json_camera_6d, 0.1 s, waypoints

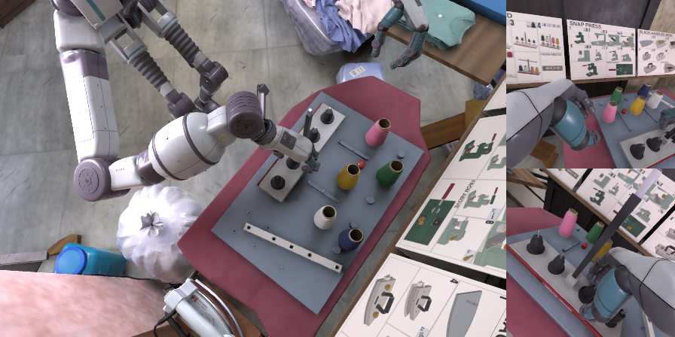R 116 -27 937, 9 33 94, 91 35 -21, 58, tips 21 18 153, 34 97 154, 9 97 155. L 360 -302 883, -32 72 62, -77 -58 27, 39, tips 21 -28 153, 34 -88 154, 9 -87 154. Base. Camera 1736, -8 -34 -94
{"right": {"position": [0.116, -0.027, 0.937], "rotation": [0.399, -0.876, 0.269, 0.912, 0.350, -0.214], "gripper": 0.058, "thumb": [0.021, 0.018, 0.153], "index": [0.034, 0.097, 0.154], "middle": [0.009, 0.097, 0.155]}, "left": {"position": [0.360, -0.302, 0.883], "rotation": [-0.557, 0.392, -0.732, -0.768, -0.578, 0.275], "gripper": 0.039, "thumb": [0.021, -0.028, 0.153], "index": [0.034, -0.088, 0.154], "middle": [0.009, -0.087, 0.154]}, "base": [0.000, 0.000, 0.000]}

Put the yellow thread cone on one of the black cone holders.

{"right": {"position": [0.116, -0.038, 0.902], "rotation": [0.399, -0.876, 0.269, 0.912, 0.350, -0.214], "gripper": 0.058, "thumb": [0.022, 0.019, 0.153], "index": [0.034, 0.097, 0.154], "middle": [0.009, 0.097, 0.155]}, "left": {"position": [0.359, -0.301, 0.883], "rotation": [-0.550, 0.398, -0.734, -0.776, -0.570, 0.272], "gripper": 0.040, "thumb": [0.021, -0.028, 0.153], "index": [0.034, -0.088, 0.154], "middle": [0.009, -0.087, 0.154]}, "base": [0.000, 0.000, 0.000]}
